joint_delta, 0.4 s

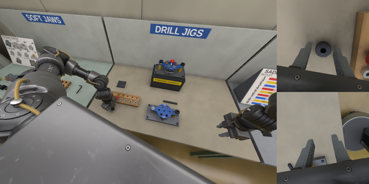R joints 98 46 -116 119 -70 -4 57, 440 -310 170, 0 0 -100, -97 -25 0, 37. L joints 75 61 -123 122 -52 -29 51, 310 381 23, 0 -1 -100, 100 -4 0, 46. Torso joints 824. Base. Head 28 54. Camera 115 35 711, 52 28 -81, 47 -88 0

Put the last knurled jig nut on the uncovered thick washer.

L492498501490509499491460 B500500500
